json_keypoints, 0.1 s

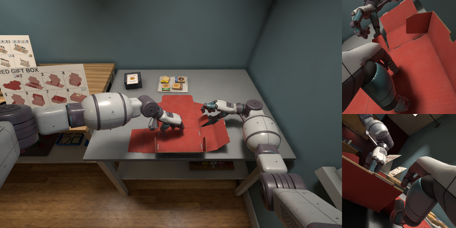R 708 -198 69, 14 72 -68, 10 67 73, 21, tips 25 31 129, 25 91 135, 9 54 93. L 617 -11 23, 1 0 -100, -26 96 -1, 47, tips 22 -11 153, 22 -102 155, 9 -54 92. Base. Head 0 48. Camera 102 -1 747, 67 0 -74, 0 -100 0
{"right": {"points": [691.4, -284.2, 150.5, 705.7, -211.4, 53.9, 709.9, -183.9, 83.9], "thumb": [24.7, 31.4, 129.3], "index": [24.6, 91.0, 135.0], "middle": [8.6, 54.5, 92.7]}, "left": {"points": [615.5, -10.4, 143.0, 607.9, 21.3, 22.8, 625.5, -43.1, 23.2], "thumb": [21.8, -10.7, 153.5], "index": [21.8, -101.7, 154.9], "middle": [8.6, -54.3, 91.9]}, "base": [0.0, 0.0, 0.000], "head": [-0.001, 0.839]}

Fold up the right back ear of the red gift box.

{"right": {"points": [693.4, -259.2, 147.8, 706.1, -190.2, 47.8, 711.1, -159.2, 80.0], "thumb": [25.1, 27.0, 133.7], "index": [24.0, 91.1, 135.0], "middle": [8.7, 54.5, 92.6]}, "left": {"points": [614.7, -8.6, 128.0, 606.8, 23.2, 7.9, 624.2, -40.6, 8.1], "thumb": [21.7, -12.2, 153.7], "index": [21.3, -103.2, 154.3], "middle": [8.6, -54.3, 92.1]}}
